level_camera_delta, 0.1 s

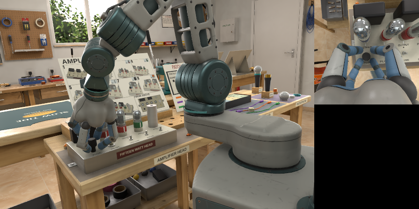R -199 228 609, -28 89 37, 93 35 -15, 34, tips 0 -26 157, 27 0 158, 0 26 158, -27 0 157. Base. Camera 306, -1 22 98, 100 7 0

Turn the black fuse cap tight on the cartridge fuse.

R500500500500501500498t500502500i497500500m500497500r503500500 B500500500
